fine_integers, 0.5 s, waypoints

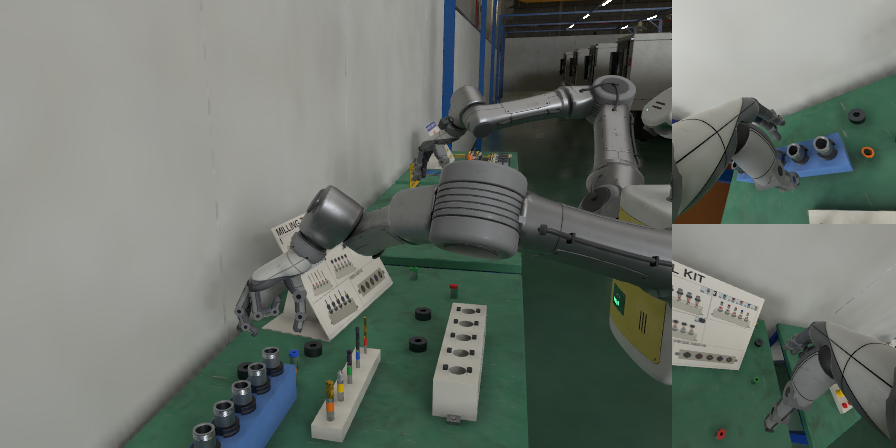R 432 -625 329, -1 0 -100, 66 -75 0, 104, tips 9 -10 133, 25 112 135, 7 113 135, -11 113 131. L 755 43 189, 0 0 -100, -99 -13 0, 72, tips 12 -11 134, 26 -112 135, 7 -87 135, -11 -43 72. Base. Camera 553 1002 627, 9 -96 -25, -100 -9 -2
43219,-62501,32925,-29358,-11088,73,10370,876,-996,13308,2488,11224,13492,651,11268,13534,-1137,11308,13135,75457,4306,18944,23646,-20653,-67,7244,1212,-1114,13395,2584,-11228,13493,686,-8728,13531,-1075,-4311,7155,0,0,0

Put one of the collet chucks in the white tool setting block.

43217,-62475,32937,-29354,-11092,65,10370,877,-993,13308,2491,11222,13493,655,11266,13535,-1140,11305,13136,77889,-550,13972,23982,-20305,97,6409,1297,-1625,13393,2514,-11256,13457,694,-8166,13531,-1050,-4288,7215,-3,2,-1
